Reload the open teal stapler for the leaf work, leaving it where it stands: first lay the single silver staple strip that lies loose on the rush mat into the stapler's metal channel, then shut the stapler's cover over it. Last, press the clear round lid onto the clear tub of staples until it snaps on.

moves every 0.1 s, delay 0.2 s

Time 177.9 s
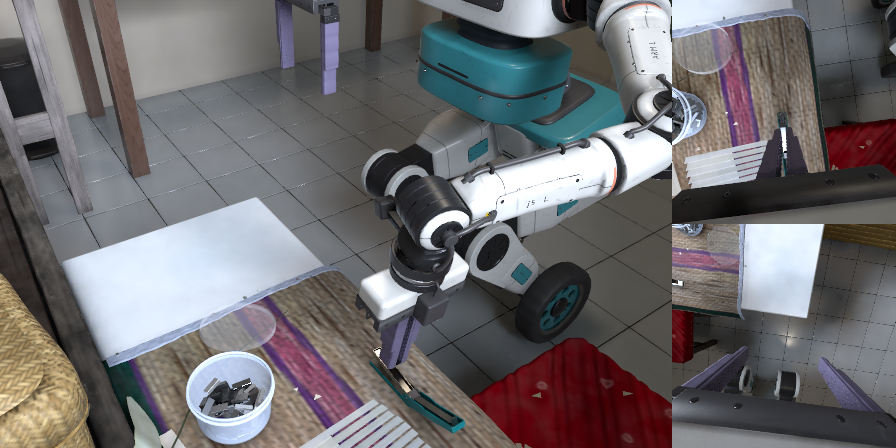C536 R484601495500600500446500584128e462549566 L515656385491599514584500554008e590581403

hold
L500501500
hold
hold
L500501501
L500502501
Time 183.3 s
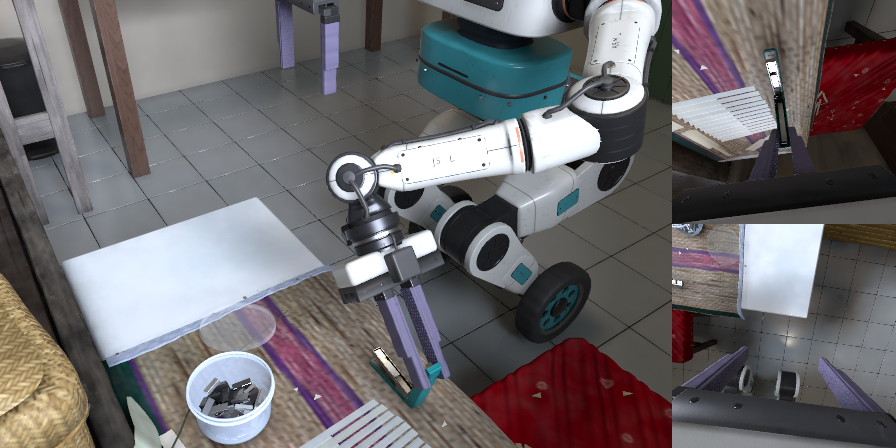C536 R484601495500600500446500584128e462549566 L525647369538571441584500554020e574577407

L491499513479500485500
L491501513481500486500
L491504513490500492500
L492507514500500499500
L492511514507500504500
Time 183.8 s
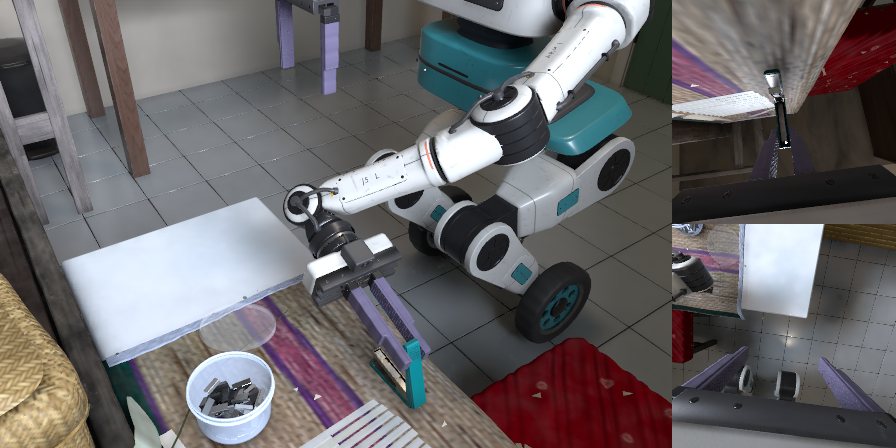C536 R484601495500600500446500584128e462549566 L520645375552529420584500554020e552588424

L491515514511500507500
L490519514514501509500
L492520513516500510500
L493522511516500510500e508495489
L495521509514500509500
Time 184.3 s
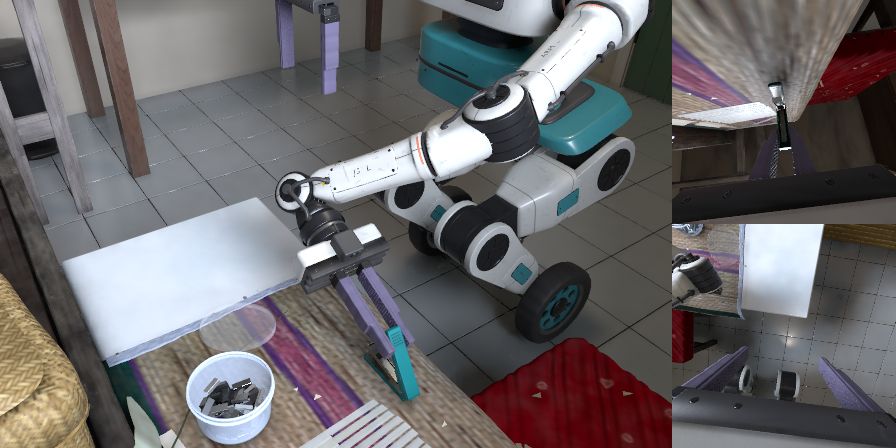C536 R484601496500600500446500584128e462549566 L516649382549542423584501554021e550589426

L496519507511500507500
L497518505510500506500
L499516503
L500514502
L500512501
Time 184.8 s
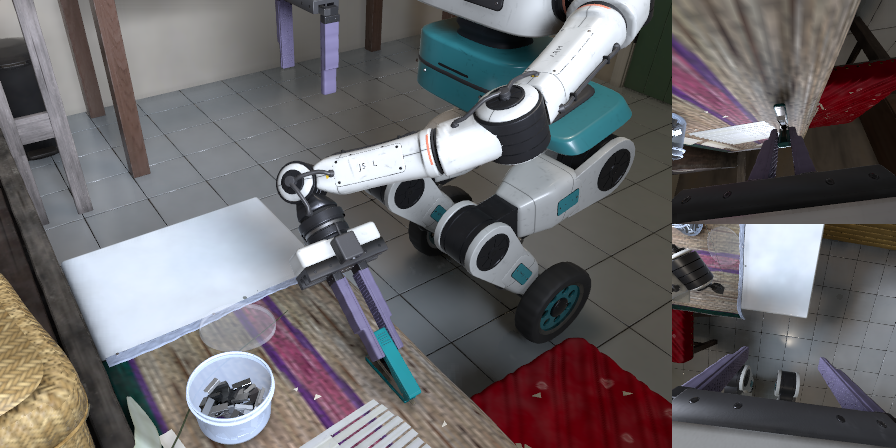C536 R484601496500600500446500584128e462549566 L513655386544559432584501554021e553588423

L501509500
hold
hold
L502509500498500498500
L502512500493500494500
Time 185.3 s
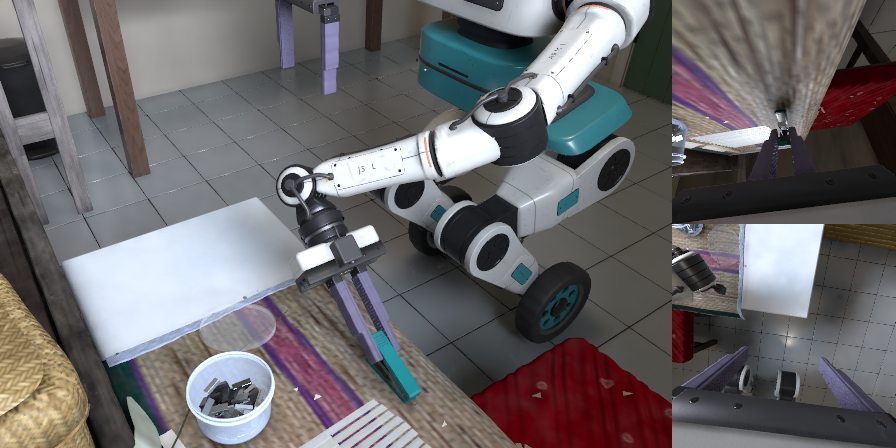C536 R484601495500600500446500584128e462549566 L513657387543559432584501554020e553589424

L501512501492500493500
L500511501494500495500
L501508500498500498500
L501506500
hold
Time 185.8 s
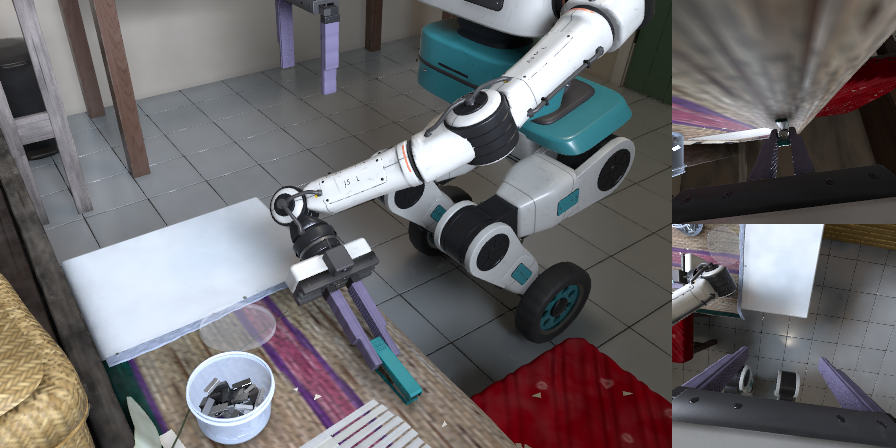C536 R484601495500600500446500584128e462549566 L513660387549543424584501554020e546595435

hold
L501503500501500500500
L500501500500500500518
L500500500
hold
hold
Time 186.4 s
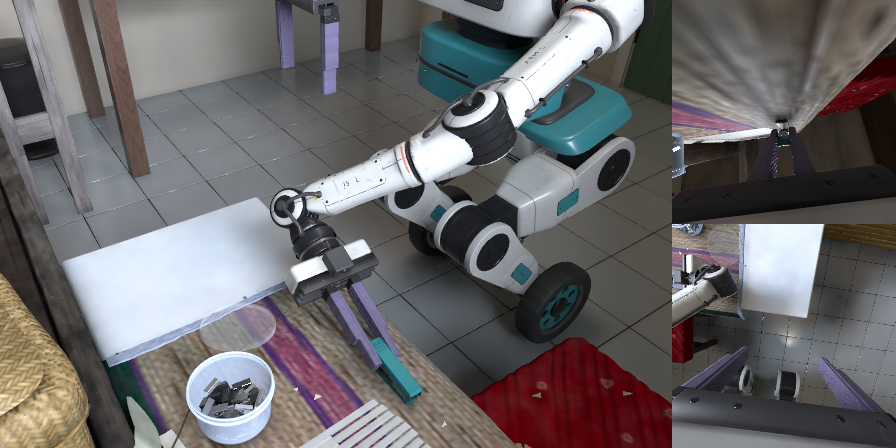C536 R484602495500600500446500584128e462549566 L513660387549542423584501554020e546595435

hold
hold
L500497501500500500522
L495481508
L489467514501499502540
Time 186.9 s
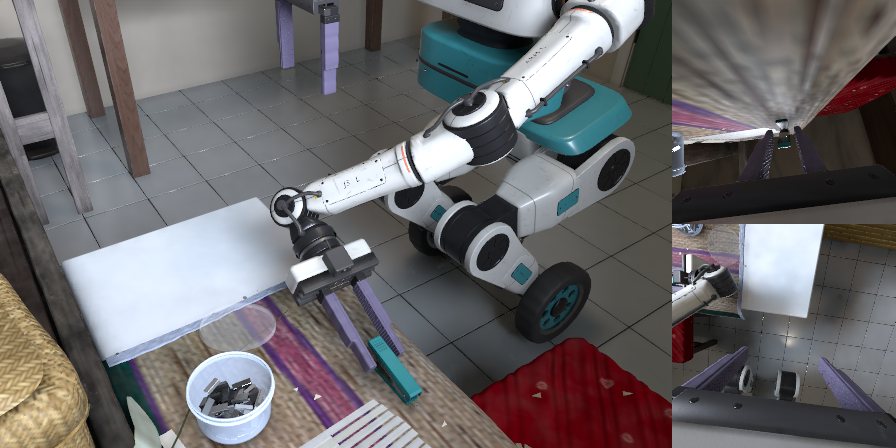C536 R484601495500600500446500584128e462549566 L513660387548543424584501554038e546595435

L486470515503493510540
L485482514506486519540
L483492512509482526528
L482498509510480530500e508486484
L481501508510479531500
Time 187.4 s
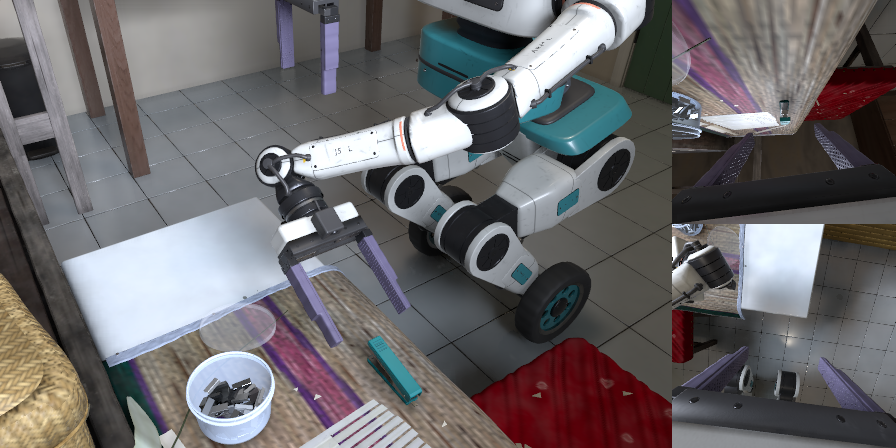C536 R484601495500600500446500584128e462549566 L507648394548554431577510562121e545587431

L480501509511479531500
L479500508511479531500
L478499508510479531500
L477499508510479531500
L476497507511480531500
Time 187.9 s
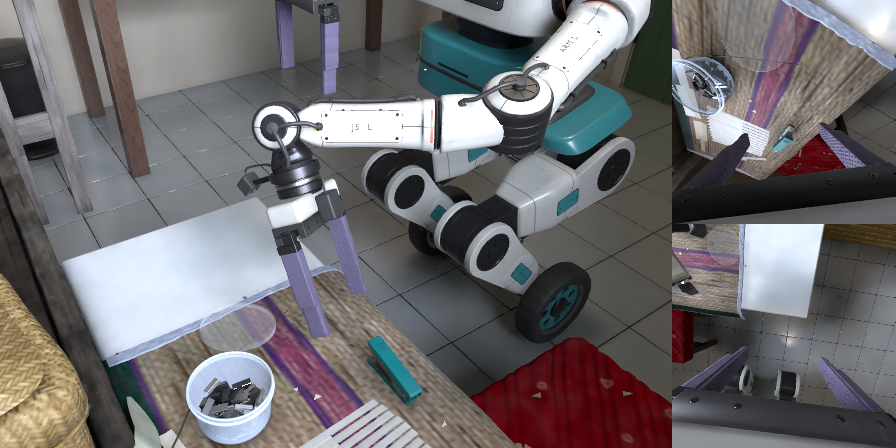C536 R484601495500600500446500584128e462549566 L497647399526589463534527590128e554583421

L476496506511480531500
L476496506510479530500
L476496504506477527500
L475497503501474523500e515514500
L474500501495469517500
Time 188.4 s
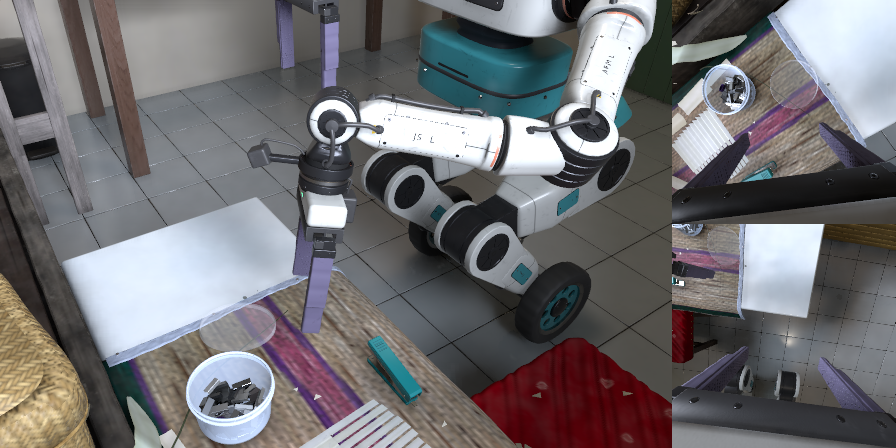C536 R484601495500600500446500584128e462549566 L483645403480597486482511598128e571590412

L475502501491466511500
L475502501489464509500
L476502500489463509500
L477502501489464508500
L479504501489465508500
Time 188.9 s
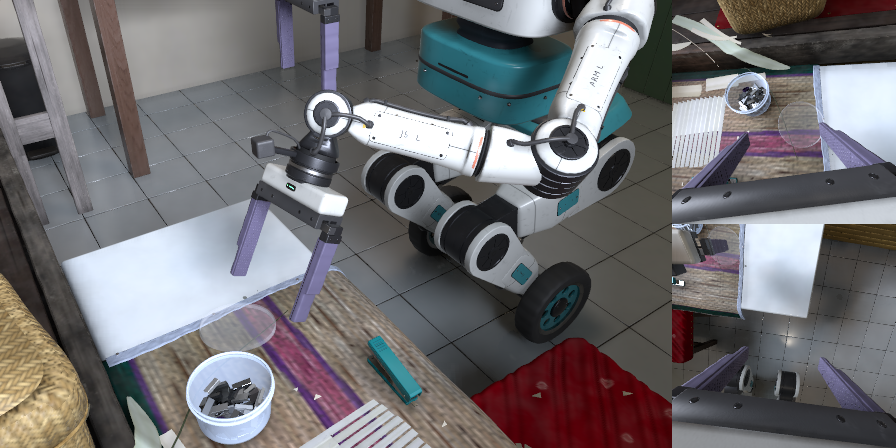C536 R484601495500600500446500584128e462549566 L470645405467585459428506569128e565597419

L484514502491472506500
L489524502493480504500
L495525500496490503500
L499521500498497501500
L501513500
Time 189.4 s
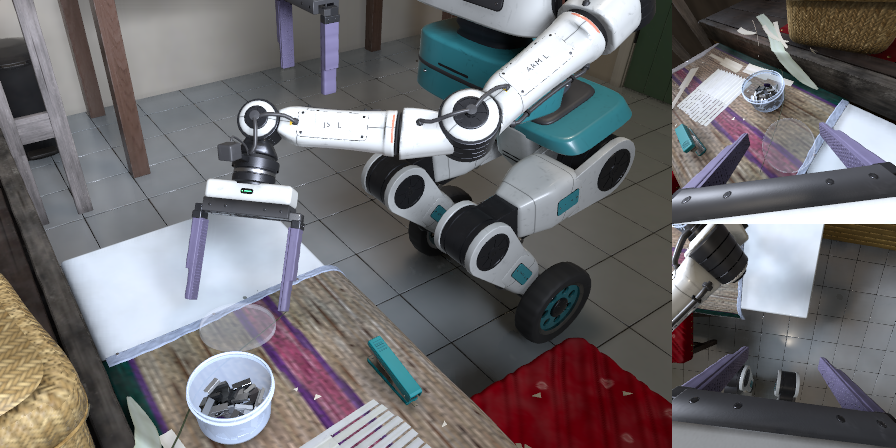C536 R484601495500600500446500584128e462549566 L459652406489573432402501518128e541597444

hold
R500500500
hold
L500502499
L500508498
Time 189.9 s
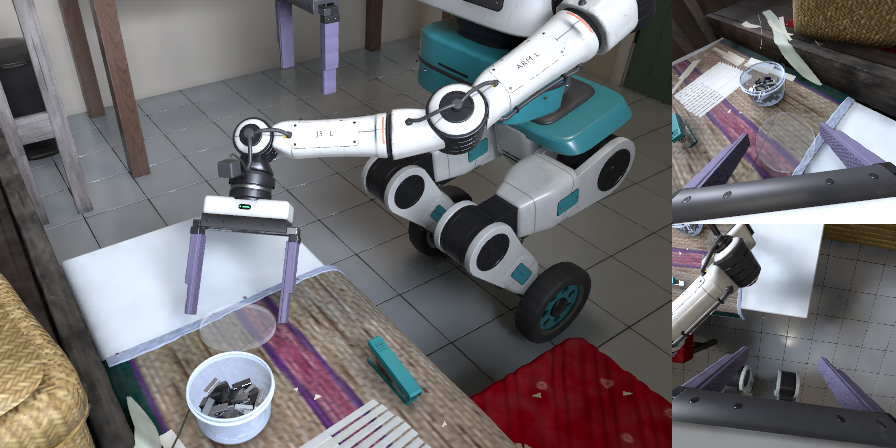C536 R484601495500600500446500584128e462549566 L459657406490571431401501515128e540598448

L499514498
L500513499
L500508499
hold
L500501500
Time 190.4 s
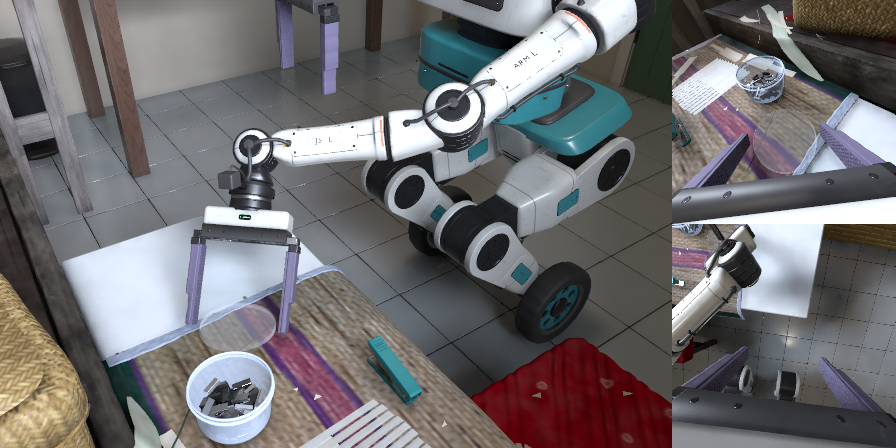C536 R484602495500600500446500584128e462549566 L459662405490571431401501515128e539598450

hold
L500500500500500500481
hold
L500500500
hold
hold
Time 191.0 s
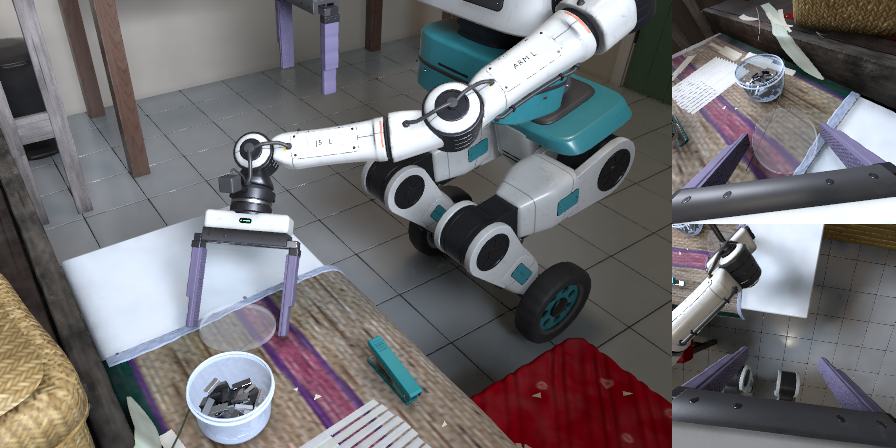C536 R484602495500600500446500584128e462549566 L459663405490571431401501515128e539598451

hold
L500500500500500500493
L500500500500500500504
hold
hold
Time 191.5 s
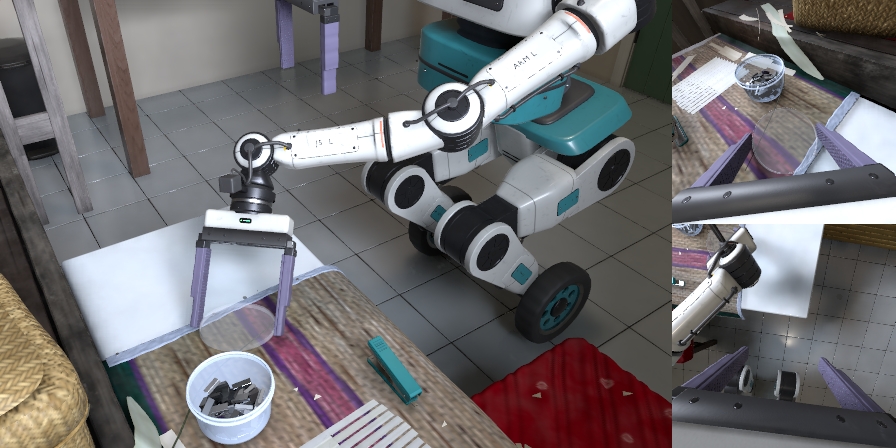C536 R484601495500600500446500584128e462549566 L459663405490571431401501515115e539598451

hold
hold
hold
hold
L500495500
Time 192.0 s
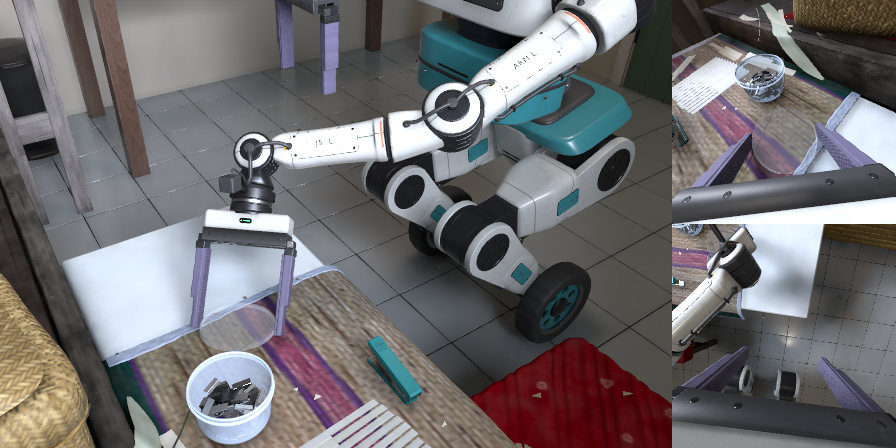C536 R484602495500600500446500584128e462549566 L459663405490571431401501515115e539598451

L500491501
L502491503
L505494506
L507497509e507504491
L507499509e506503493
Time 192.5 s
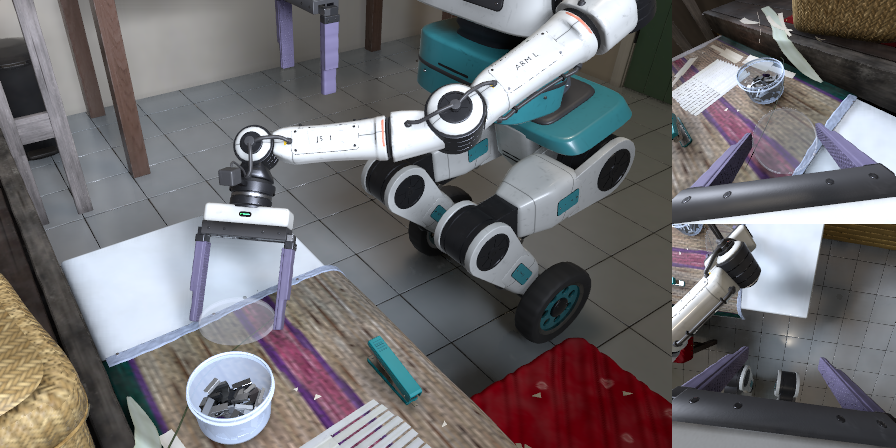C536 R484602495500600500446500584128e462549566 L459660405490571431401500515115e540598449

L504500505
hold
hold
hold
hold
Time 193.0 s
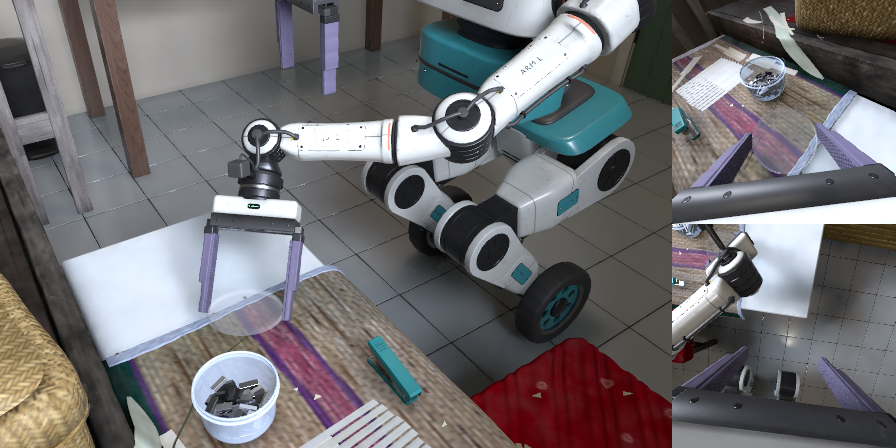C536 R484601495500600500446500584128e462549566 L462659409490571431401501515115e543600446

hold
hold
hold
hold
hold
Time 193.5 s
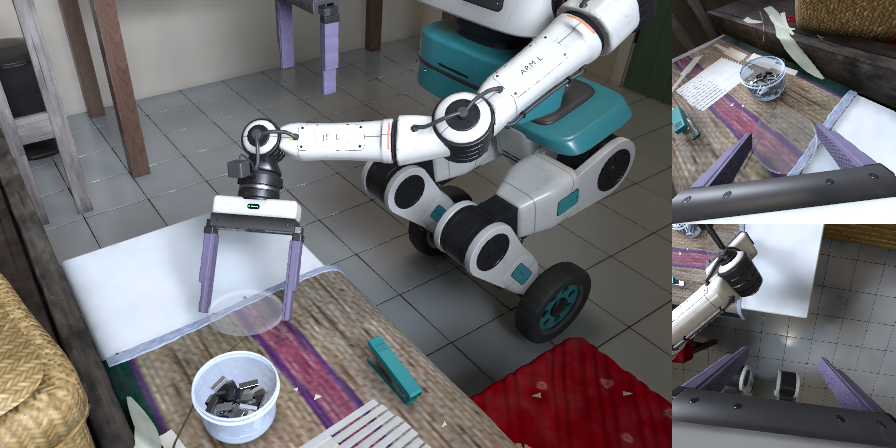C536 R484602495500600500446500584128e462549566 L462659409490571431401501515115e542600446

hold
hold
hold
hold
hold
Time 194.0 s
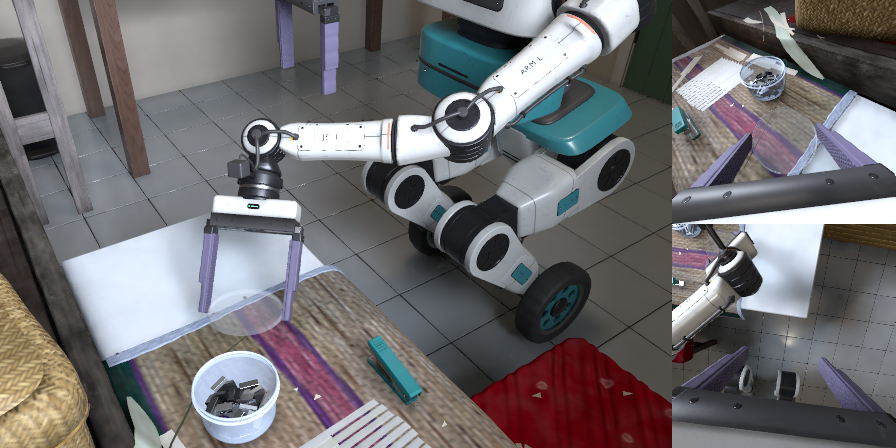C536 R484602495500600500446500584128e462549566 L462659409490571431401501515115e542600446

hold
hold
hold
hold
hold
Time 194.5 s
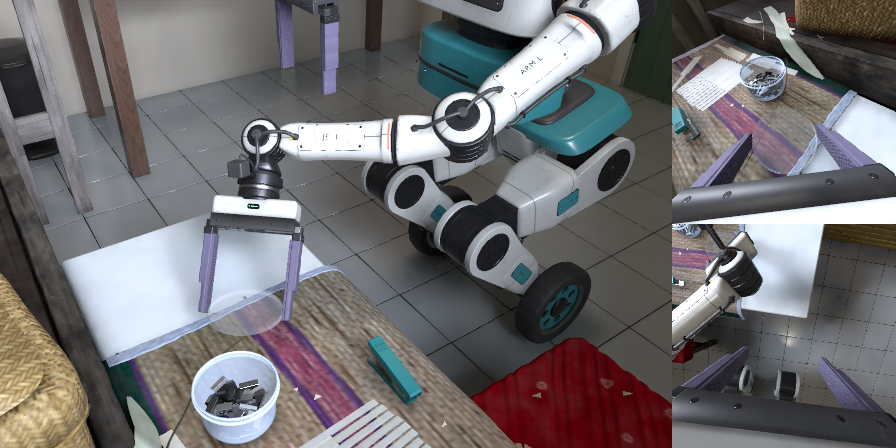C536 R484602495500600500446500584128e462549566 L462659409490571431401501515115e542600446

hold
hold
hold
hold
hold
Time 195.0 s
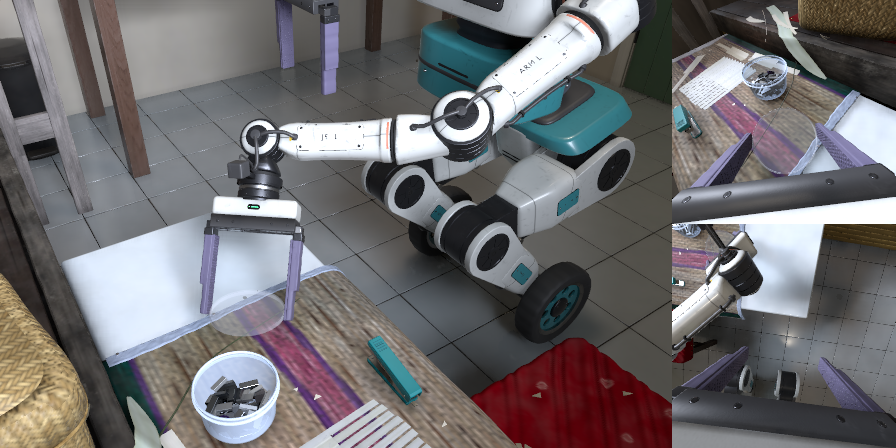C536 R484601495500600500446500584128e462549566 L463659409492571431401501513115e542600447

hold
L497500500500504501500
hold
hold
hold
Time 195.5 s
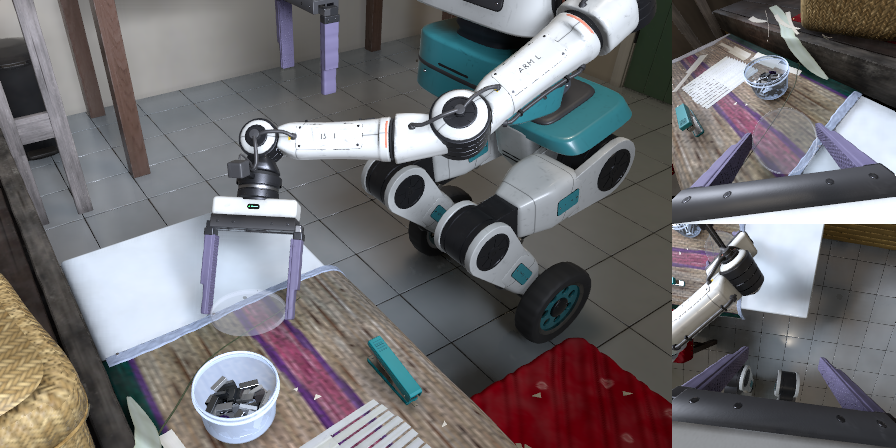C536 R484602495500600500446500584128e462549566 L463659409493571430401501512115e542600447

hold
hold
hold
hold
hold
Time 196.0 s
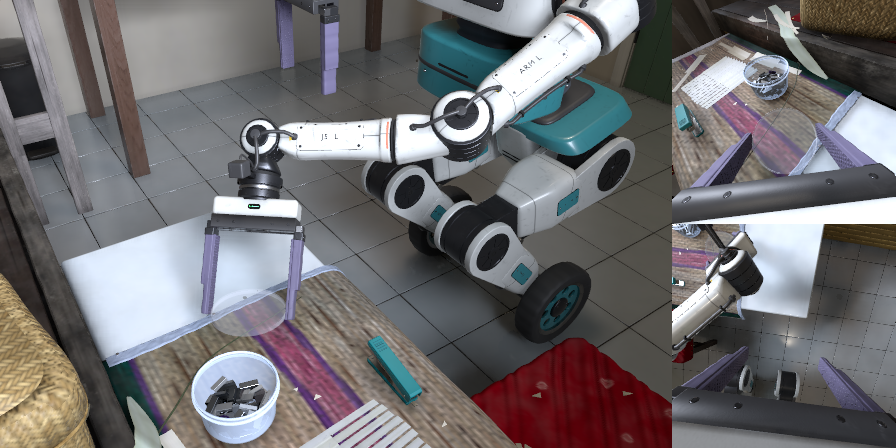C536 R484601495500600500446500584128e462549566 L463659409492571430401501512115e542600447

hold
hold
hold
hold
hold
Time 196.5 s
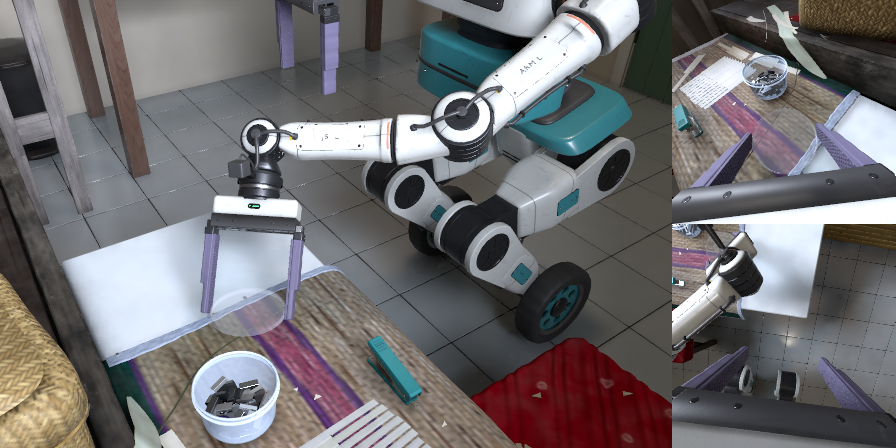C536 R484601495500600500446500584128e462549566 L463659409492572431401501513115e542600446

hold
L499504501
L500507502
L500509503
L500507502
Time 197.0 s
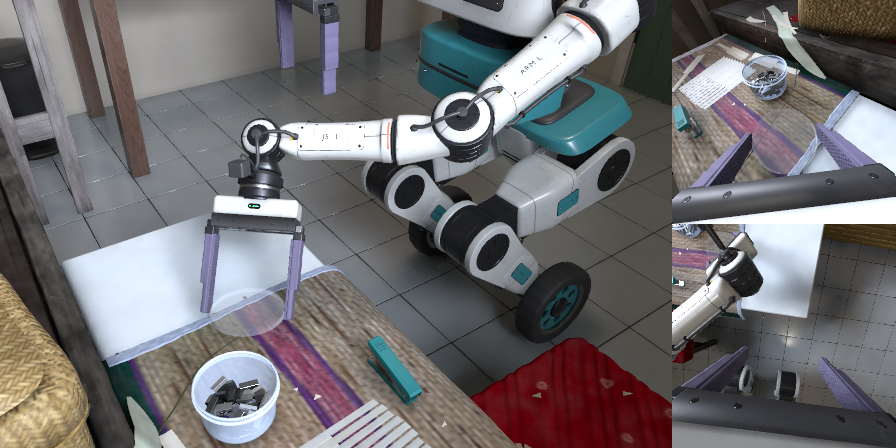C536 R484601495500600500446500584128e462549566 L463659409491571430401501514115e542600446

L500504501
L500502500
hold
hold
L500500500500500500514
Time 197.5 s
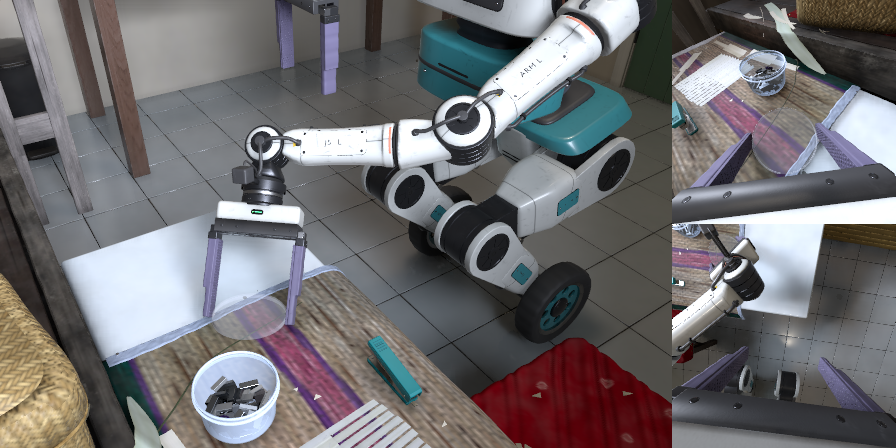C536 R484601495500600500446500584128e462549566 L463662410490571430401500515115e543602447

hold
hold
hold
L500498500
L500486500
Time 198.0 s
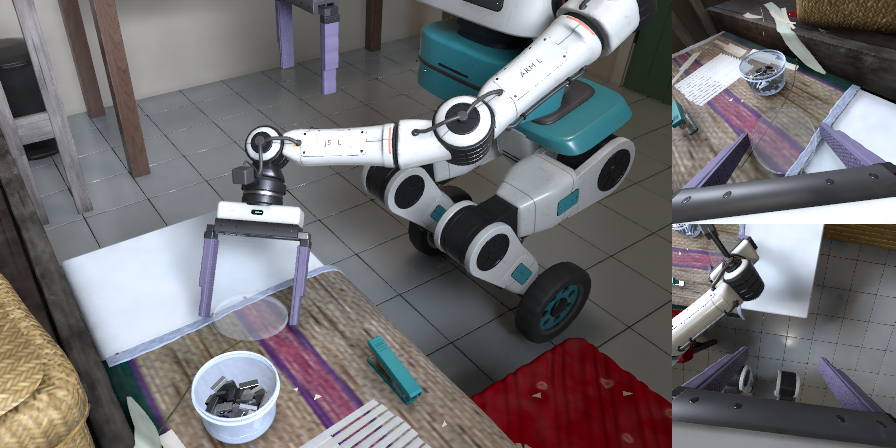C536 R484602495500600500446500584128e462549566 L463662410490571430401500515128e543602447

L501475500502500500460
L504480501509498501460
L507492502516495503460
L509498503520494504460
L509500504521494504460
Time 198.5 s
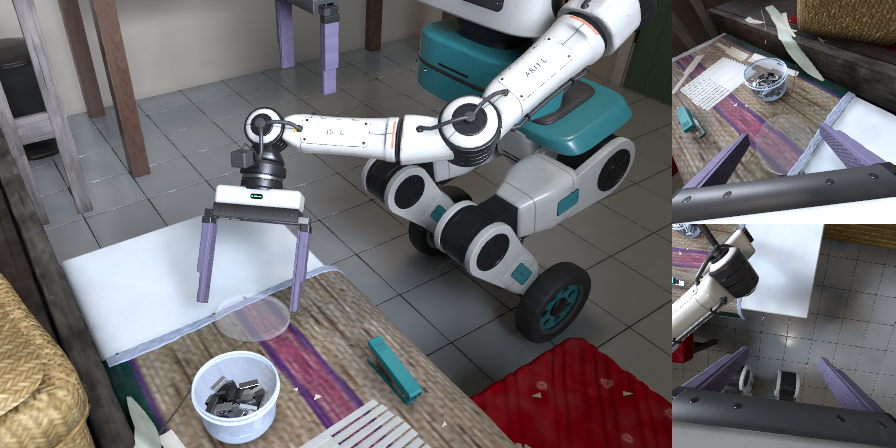C536 R484602495500600500446500584128e462549566 L464655410490577437401498513115e545600441

L509501504521494504460
L509501505521494504475
L509501505521494504500
L508500505521495504500e510499488
L508502504519495504500e510499489
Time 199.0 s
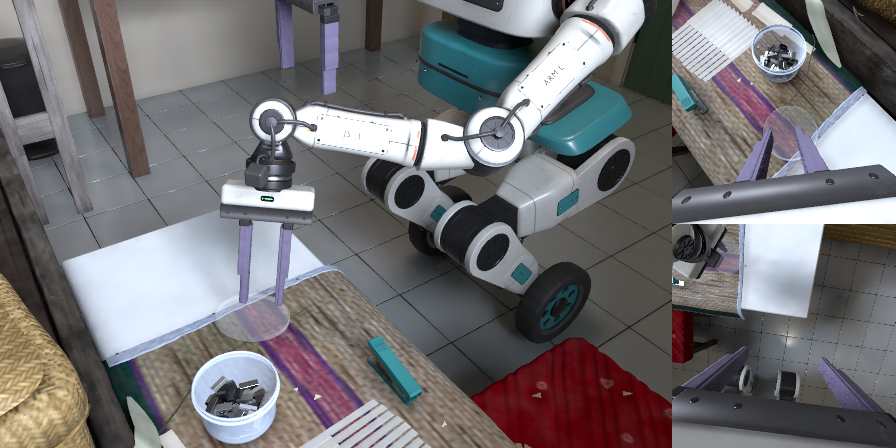C536 R484602495500600500446500584128e462549566 L469654412490594468401489500041e550600435

L507505503517495503500
L504509503510497502500
L501509501
L500506500500500500500
hold
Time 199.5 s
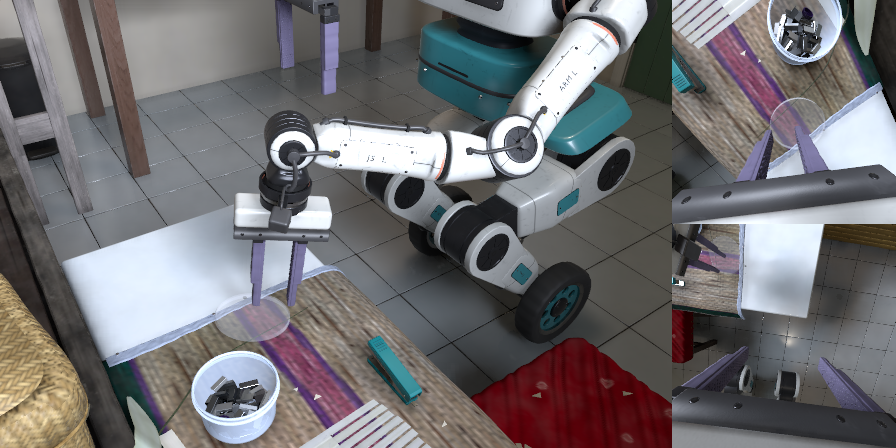C536 R484602495500600500446500584128e462549566 L472657414486599498402486487041e555601430

hold
hold
L501501499500504500500
L503503497500509501500
L504505496500510501500
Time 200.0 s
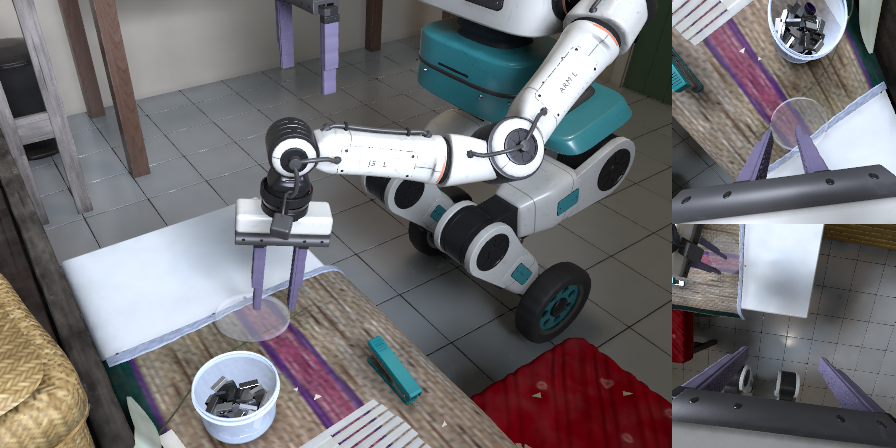C536 R484602495500600500446500584128e462549566 L472658414486599498402486488041e555602431

L503505497500509501500
L502506498
L501507499500502500500
L501507500
L500507500
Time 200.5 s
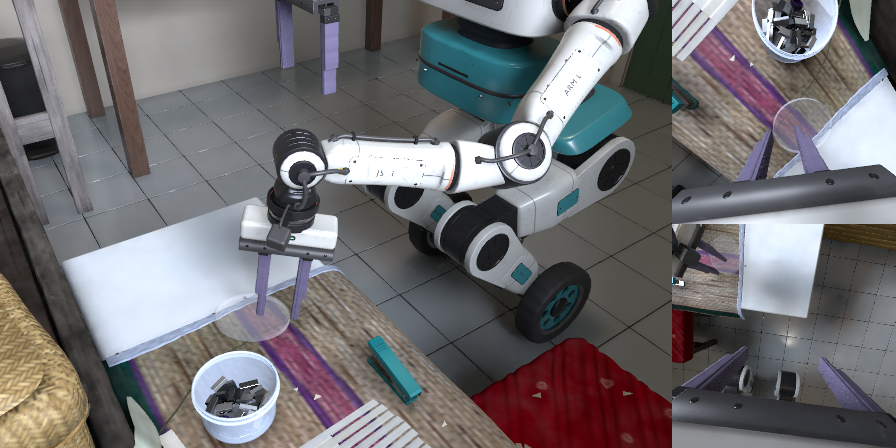C536 R484601495500600500446500584128e462549566 L474661412485599500401485502041e557602429

L500507500
L500506500
L500507500
L501508499
L502508499
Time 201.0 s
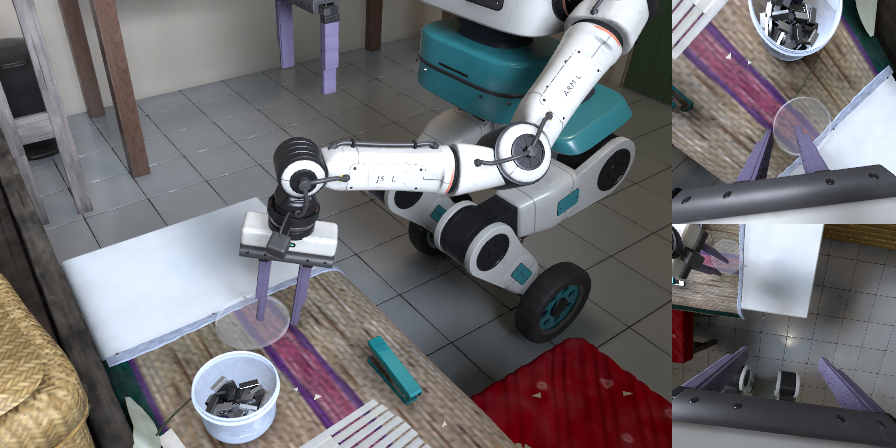C536 R484601495500600500446500584128e462549566 L474664413484599500401484503041e557603430

hold
hold
hold
hold
hold
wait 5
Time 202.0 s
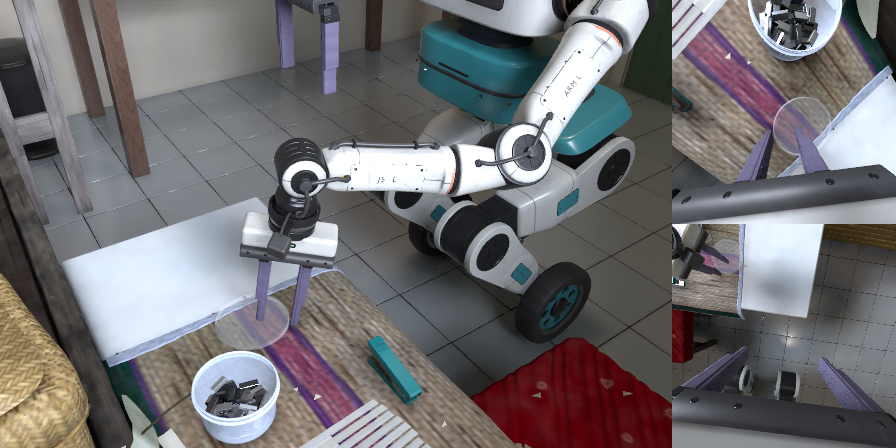C536 R484601496500600500446500584128e462549566 L473664413483599500401483503041e557604430

L501505499500499499500
L501501499
L501500499
L501498500
L501496500
L499494499499500500540
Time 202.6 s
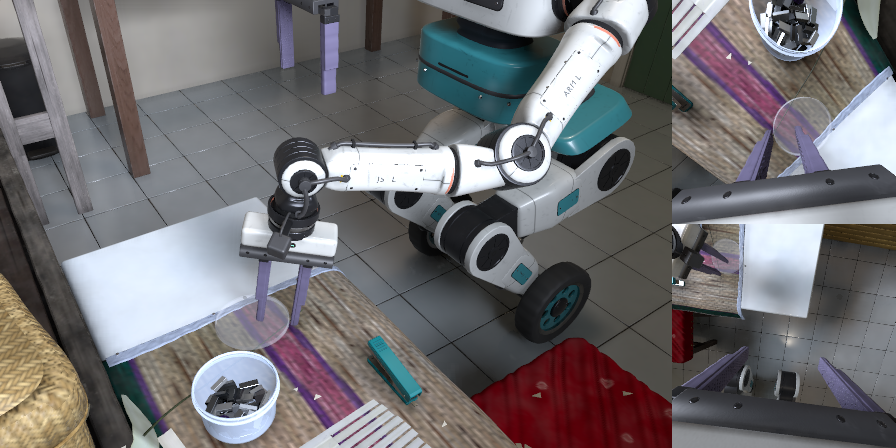C536 R484602495500600500446500584128e462549566 L474663413484599500401484502041e557604430

L497490499496504501540
L496488499493510501540
L494490498489514501540
L492494497486517502540
L492497497485518503540
